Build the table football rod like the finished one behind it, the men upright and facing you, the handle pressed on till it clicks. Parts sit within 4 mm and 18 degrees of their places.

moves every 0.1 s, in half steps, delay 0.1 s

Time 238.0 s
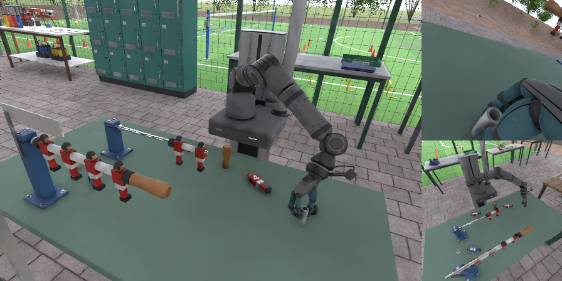C529 R569632382506595471405497469013t513525605i517550606m503551605e545551458

R445466532537486541500
R438464536538486543500
R431464540539486544500
R428466544540486546500
R423466547540486546500
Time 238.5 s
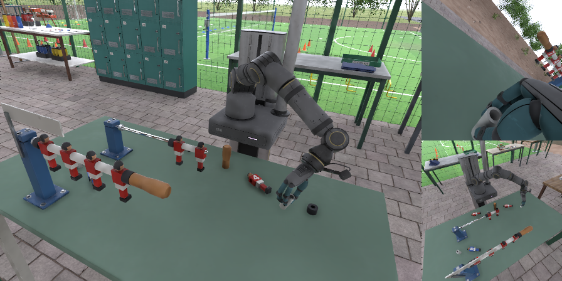C529 R557626389480598496412480457013t513525605i517550606m503551605e545549459

R420466549540486546500
R417466552539486544500
R415466553539486544500
R416468555539486544500
R415468553540488546500
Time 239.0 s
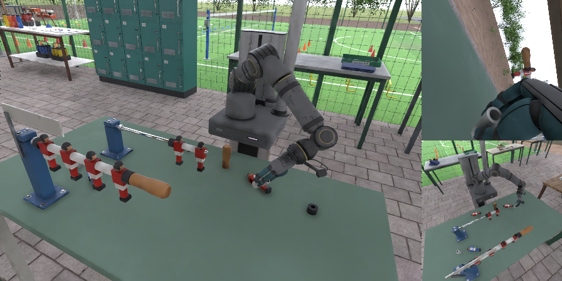C529 R539618400448583520427469440013t513525605i517550606m503551605e542543462

R418470554540488546500
R417472552539488544500
R422478549538486543500
R426484545537488541500
R439492538533488537500
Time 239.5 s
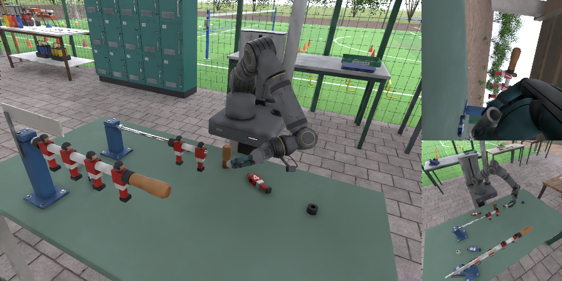C529 R521611412422553534444468423013t513525605i517550606m503551605e540537465

R451496531527492531500
R464502521520492523500
R474506515516496516500
R486506508510498510500
hold
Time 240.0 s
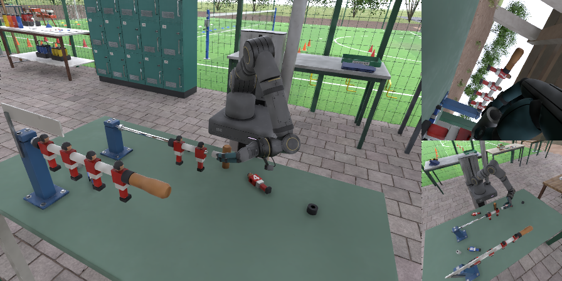C529 R511610419411528536457473414013t513525605i517550606m503551605e539538465

hold
hold
R496500500499498498500
R492498502498498497500
R488498503497498495500
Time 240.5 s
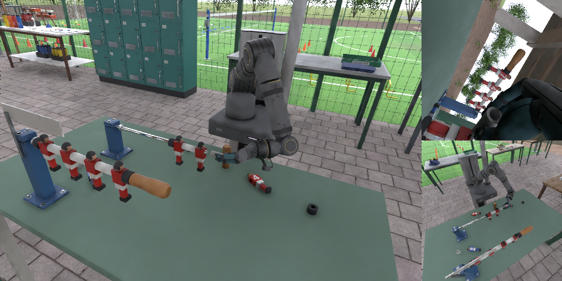C529 R510610419410525536458474413013t513525605i517550606m503551605e539538465

R489498504497498495500
R489500504
R487500505
R485500506499500498500
R485498506
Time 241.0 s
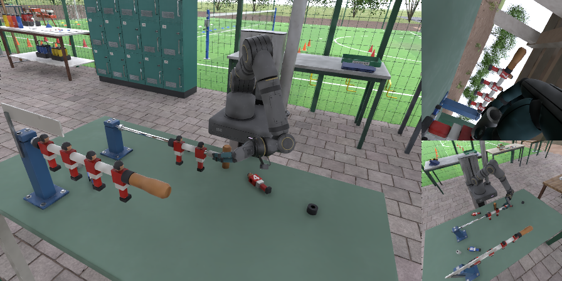C529 R508610420411528535458474413013t513525605i517550606m503551605e538536466

R485498506
R485500506
R485500506
hold
hold
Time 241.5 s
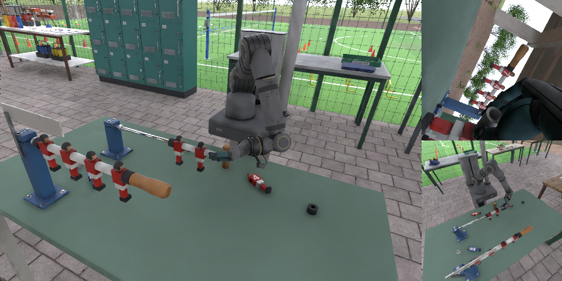C529 R505610421411529535458474413013t513525605i517550606m503551605e537535467

hold
R495500503
R480500509
R464498518
R451498523
R448500525
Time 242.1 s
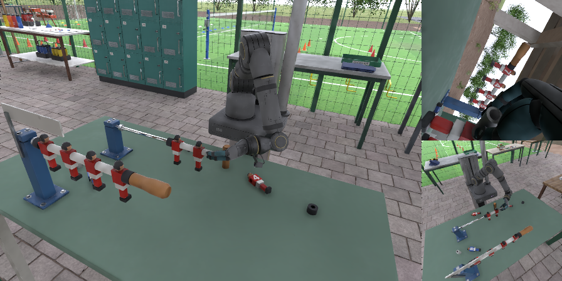C529 R502610423411529535458474413013t513525605i517550606m503551605e536534468

R453500522
R463500519
hold
R489498504
hold
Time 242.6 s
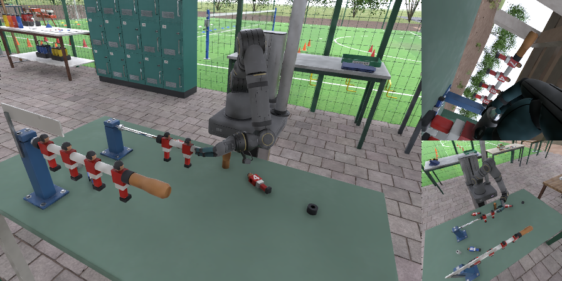C529 R493610427411529535458474413013t513525605i517550606m503551605e533532470

hold
R498500501
Rt501513496i500491497m500496498
Rt500505499i500497499m500499499
R497500502t500499500i500501500m500501500
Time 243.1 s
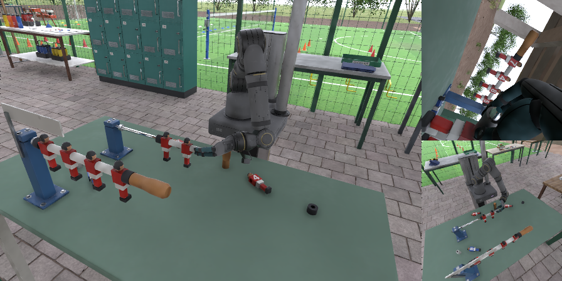C529 R493610427411529535458474413014t513525605i517551606m503551605e533532470

Rt500499500i500501500m500501500
R494500501t500498500i500502500m500502500
Rt500498500i500502500m500503500
R494500501t500495500i499507500m500506500
Rt500490499i500512499m500510500
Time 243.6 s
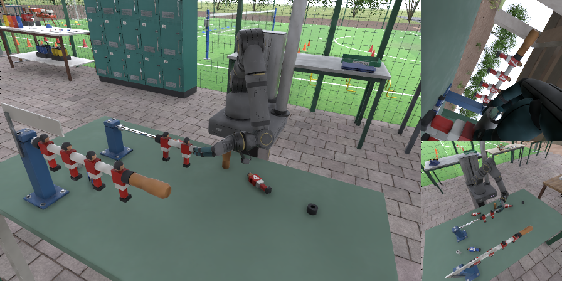C529 R493610428411529535458474413020t512522605i517554606m503555605e532532470

R498494504499500498500t500488499i500514499m500513500
R506470506493502492500t500492500
R517442509487504482500i501505500
R531416510478506469500
R544410509472508459500
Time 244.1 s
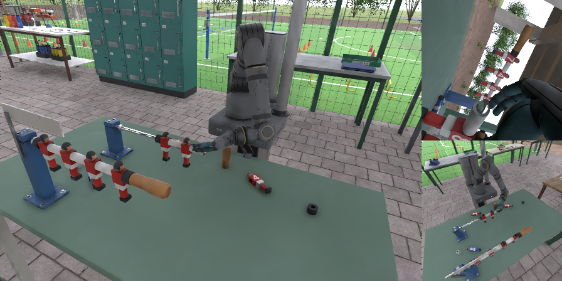C529 R494605429413536534455473415045t512510605i517568605m503568605e532528474

R554430506468510452500
R561458502465510451500
R568494498464510449500
R575520498464510449500
R585542504464512449500
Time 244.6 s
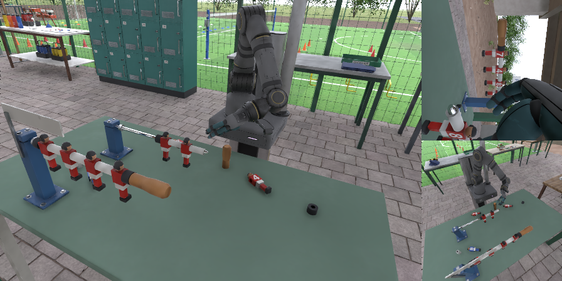C529 R508596429434571526440471426046t512510605i518568605m503569605e535515492

R593554509464512449500
R594560515466514448500
R593562521467514447500
R582564522469514446500
R571564519471512445500
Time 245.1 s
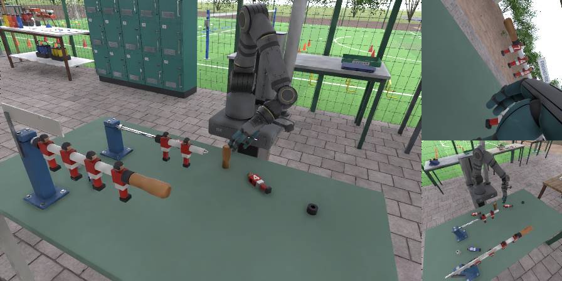C529 R529608431467594508423479439046t512510605i518568605m503569605e537514495

R553562511472510447500
R539560503473510449500
R522556494476510458500
R516552488481508467500
R515550478488504479500
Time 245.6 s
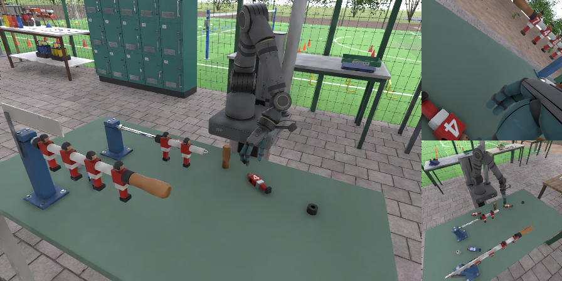C529 R540622431502599489414496448046t512510605i518568605m503569605e537514495

R517550469
R520552463
R522552462
R519548466
R515540470
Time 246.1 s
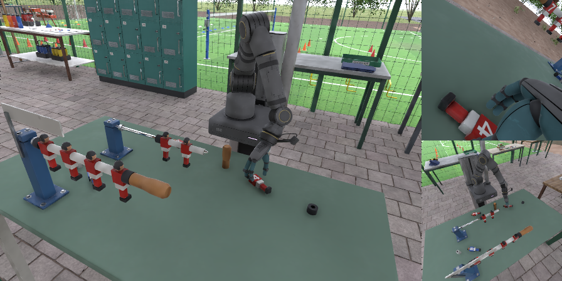C529 R544633424509599485414500450046t512510605i518568605m503569605e536520483

R510524481
hold
R499502498
R498500501
hold
Rt500504500i500497500m501497500
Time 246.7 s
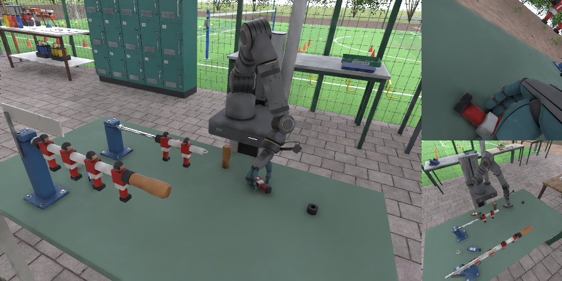C529 R546637421509599485414500449046t512510605i518568605m503569605e537525476

Rt500507500i500495500m501495500
Ri500495500m500495500
Rt500505500i500495500m500495500
Rt500505500i500495500m500495500
Rt500504500i500495500m500495500
Rt500505500i500495500m500495500
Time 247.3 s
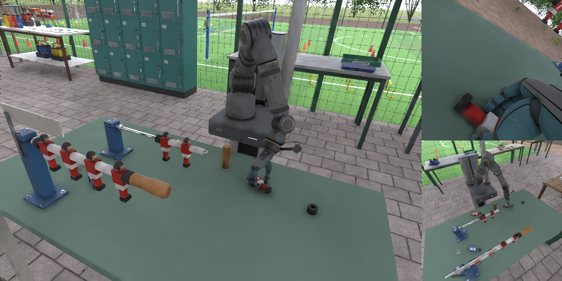C529 R546637421509599485414500449031t512518605i518562605m504562605e537525476

Rt500505500i500495500m500495500
Rt500505500i500495500m500495500
Rt500505500i500495500m500495500
Rt500500499i500495500m500500499
Ri500494500m500501500
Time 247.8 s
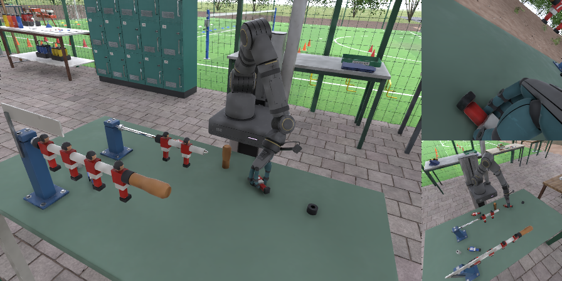C529 R546637421509599485414500449020t513523605i518555606m504556606e537525476

Rt500506498i500498499m500498499
Rt501513497i499496498m500495499
Rt502518496i499493497m500494498
Ri499491497
R497498499m500494498
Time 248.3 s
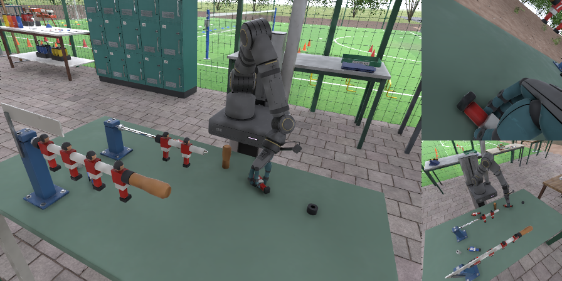C529 R546637421509599485414500449018t513524604i518553605m503555605e537525476

R487490494498490504500
R478482485493478508500
R464476477492462514500
R458476471489452518500
R453478470490446519500
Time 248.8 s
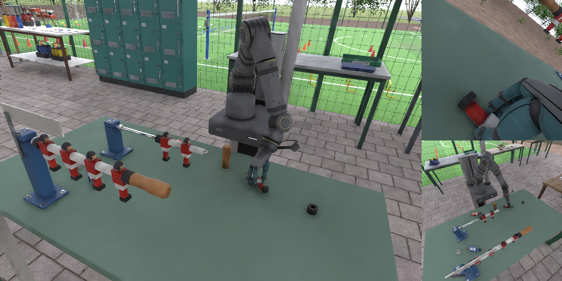C529 R543635419506598483420495441017t513525605i517553605m503555605e536524478

R455480470490442522500
R457482474491442521500
R461484476492440523500e463496512
R465486479495440524500
R467486482495440524500
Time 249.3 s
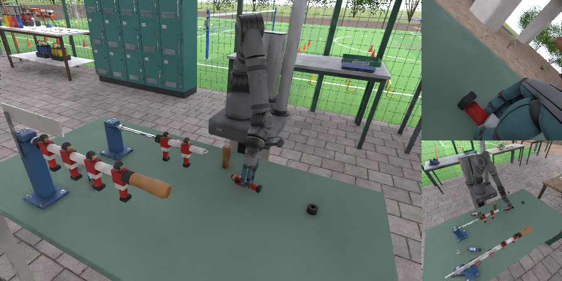C529 R534631413499598478453480414017t513525605i517553605m503555605e531521482

R470486487496442525500t500515496
R471486489496442525500
R474488494497442527500
R473486497497442527500
R474486503498442529500
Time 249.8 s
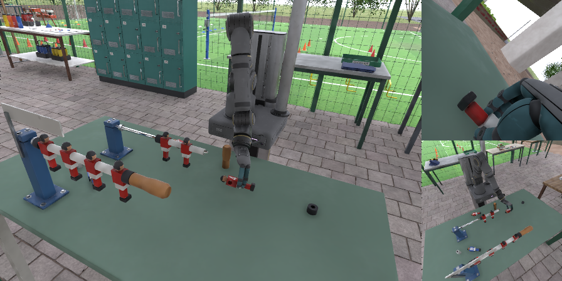C529 R527628410491596473498473404017t512525605i517553605m503555605e524521485

R473484509498444529500
R474482515499444531500
R474480519499444531500
R473478525500444532500
R473476529498446533500
